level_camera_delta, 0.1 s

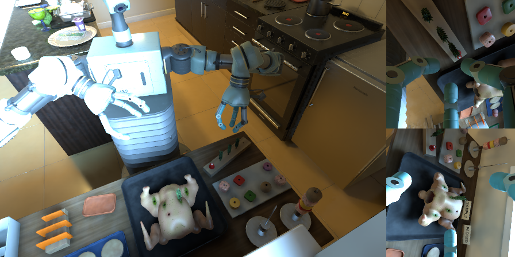R -188 458 463, 77 62 -17, 17 -45 -88, 100, tips 0 -58 147, 50 29 147, -50 29 147. L 111 568 529, -13 94 -32, 61 -18 -77, 30, tips 0 23 146, 20 -11 147, -20 -11 146. Base. Camera 739, -3 74 68, 100 4 0

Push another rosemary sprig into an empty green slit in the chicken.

R500499500500500500501t500499500i500500500m500500500 L539531527500493500499t500500500i499500500m500500500 B500500500
